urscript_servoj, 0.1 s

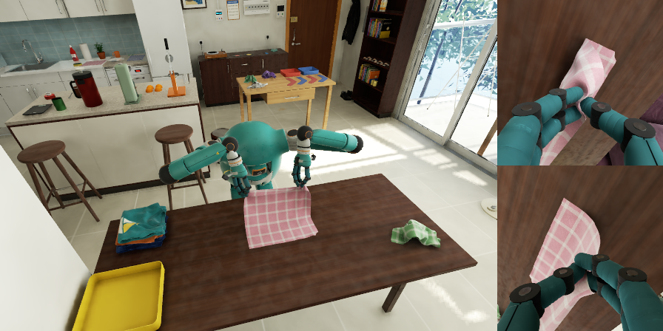R joints 119 70 -45 126 100 -100 -128, 441 -118 197, 31 17 -94, -78 -53 -35, 0, tips 0 -3 144, 12 2 146, -12 7 146. L joints 117 74 -43 128 -78 102 105, 436 148 197, 31 -13 -94, 89 38 24, 0, tips 0 8 145, 12 -5 147, -12 -5 146. Torso joints 314. Base. Camera 1296 -240 959, -81 14 -58, 20 98 -5
servoj([2.0765, 1.2264, -0.7794, 2.2065, 1.7497, -1.7375, -2.2274]) # right
rq_move(255) # right
set_thumb([0.000, -0.003, 0.144]) # right
set_index([0.012, 0.002, 0.146]) # right
set_middle([-0.012, 0.007, 0.146]) # right
servoj([2.0508, 1.2978, -0.7469, 2.2329, -1.3610, 1.7719, 1.8306]) # left
rq_move(255) # left
set_thumb([0.000, 0.008, 0.145]) # left
set_index([0.012, -0.005, 0.147]) # left
set_middle([-0.012, -0.005, 0.146]) # left
set_torso([0.314])
set_base([0.000, 0.000, 0.0000])

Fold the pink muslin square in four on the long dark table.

servoj([2.0584, 1.2371, -0.7803, 2.2599, 1.7992, -1.7214, -2.1741]) # right
set_thumb([0.000, 0.006, 0.140]) # right
set_index([0.012, -0.004, 0.143]) # right
set_middle([-0.012, -0.001, 0.143]) # right
servoj([2.0277, 1.3112, -0.7398, 2.2882, -1.3085, 1.7552, 1.8826]) # left
set_thumb([0.000, -0.003, 0.140]) # left
set_index([0.012, 0.004, 0.143]) # left
set_middle([-0.012, 0.003, 0.143]) # left
set_torso([0.313])
